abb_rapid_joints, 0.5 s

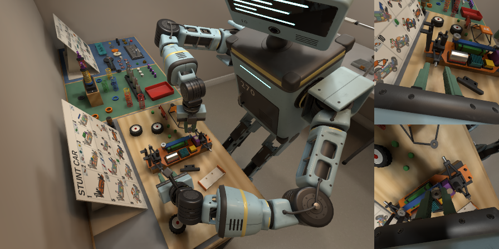R joints 127 18 -104 109 -82 76 -159, 418 -27 125, 0 0 -100, -92 39 0, 21. L joints 90 37 -72 74 124 -60 107, 589 102 88, 0 -85 -53, -100 0 -1, 30. Torso joints 423. Base. Camera 709 437 742, -35 -59 -73, -88 47 4
T_ROB_R: MoveAbsJ [127.5,17.8,-104.4,108.5,-81.9,76.3,-158.9], vmax, fine, tool0;
T_ROB_R: g_MoveTo 20.5;
T_ROB_L: MoveAbsJ [89.8,36.6,-71.7,73.8,124.1,-59.5,106.8], vmax, fine, tool0;
T_ROB_L: g_MoveTo 30.1;
Set_torso [423.4];
Set_base [0.0,0.0,0.0];

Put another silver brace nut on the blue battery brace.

T_ROB_R: MoveAbsJ [127.0,17.1,-104.3,108.2,-82.3,76.3,-160.8], vmax, fine, tool0;
T_ROB_R: g_MoveTo 0.5;
T_ROB_L: MoveAbsJ [89.2,35.5,-71.7,73.0,124.0,-59.1,106.8], vmax, fine, tool0;
Set_base [0.1,0.0,0.0];
